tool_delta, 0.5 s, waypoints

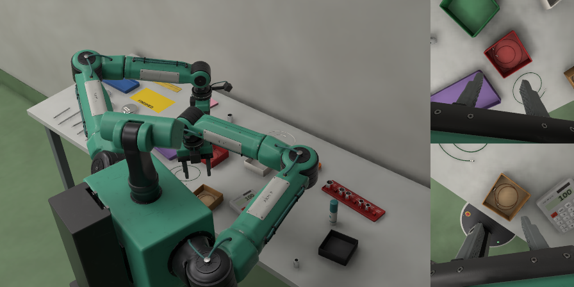R -150 1220 1394, 1 100 0, 100 -1 9, 60. L -129 1219 1655, -1 100 1, -1 1 -100, 60. Base. Camera 1366, -5 62 78, 100 8 0

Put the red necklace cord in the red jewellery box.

done
